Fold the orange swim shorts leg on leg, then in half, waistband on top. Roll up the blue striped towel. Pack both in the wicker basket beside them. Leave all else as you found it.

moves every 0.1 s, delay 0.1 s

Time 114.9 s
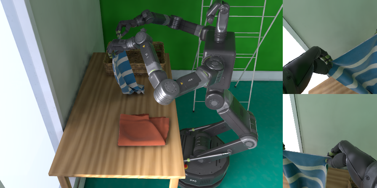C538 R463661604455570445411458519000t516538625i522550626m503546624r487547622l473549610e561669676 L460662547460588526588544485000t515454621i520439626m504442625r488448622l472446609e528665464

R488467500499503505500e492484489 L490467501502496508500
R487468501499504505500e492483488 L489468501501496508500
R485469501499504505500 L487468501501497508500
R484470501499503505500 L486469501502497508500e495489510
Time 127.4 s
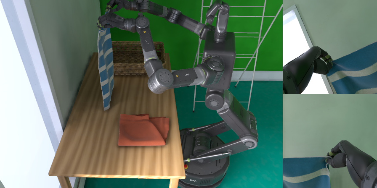C538 R449624607423547457437433539000t516538625i522550626m502546624r487547622l473549610e555653665 L448624551422557525559580503000t515453620i520438626m504441626r488448622l472446609e521658475

R480491501499504504500 L480491501501499505500
R479494500499503504500 L479495500501499505500
R478496500499503504500 L478496500501500505500
R479497501499503504500 L479496500501499505500
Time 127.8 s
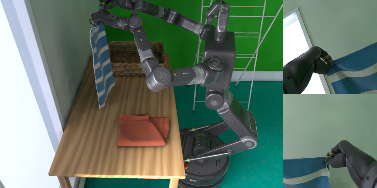C538 R440619607419543460442430542000t516538625i522550626m502547624r487547622l473549610e551651658 L438619551418552525554584504000t515453620i520438626m504441626r488448622l472446609e519658479

R480497501499503504500 L480497501501499505500
R480497501500502504500 L480497502501499504500
R481498501500502504500 L481498501501500504500
R482498501499502503500 L482498501501500504500
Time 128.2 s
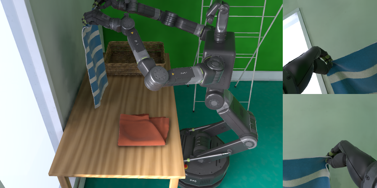C538 R429618607415538463448427544000t516538625i522550626m502547624r487547622l473549610e547652648 L428618551415546525549587506000t515453620i520438626m504441626r488448622l472446609e517660483

R483499501499502503500 L483498501500499504500e496499510
R484498500500502503500 L484498501500499503500
R486499501500502502500e497490466 L487498501501499503500
R489498501499502502500 L489499501
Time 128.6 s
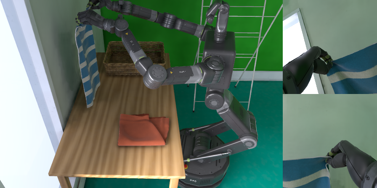C538 R421618607413535464451426546000t516538625i522550626m502547624r487547622l473549610e544651637 L420618551413542524545589507000t515453620i520438626m504441626r488448622l472446609e516660487

R496496502 L494498501
R501497501 L499497501500500501500
hold
hold
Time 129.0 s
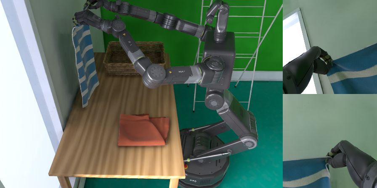C538 R418618608412533465453425547000t516538625i522550626m502547624r487547622l473549610e544648628 L417618551412541524544590507000t515453620i520438626m504441626r488448622l472446609e515660489

hold
hold
hold
R504500501
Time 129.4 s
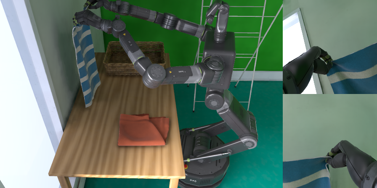C538 R418618608412533465453425547000t516538625i522550626m502547624r487547622l473549610e544648628 L417618551412541524543590507000t515453620i520438626m504441626r488448622l472446609e515661489

hold
R504500502
hold
hold
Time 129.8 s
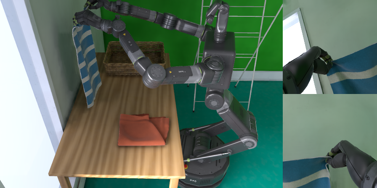C538 R418618608412533465453425547000t516538625i522550626m502547624r487547622l473549610e544648629 L417618551412541524543590507000t515453620i520438626m504441626r488448622l472446609e515661489

hold
hold
R503499501
hold
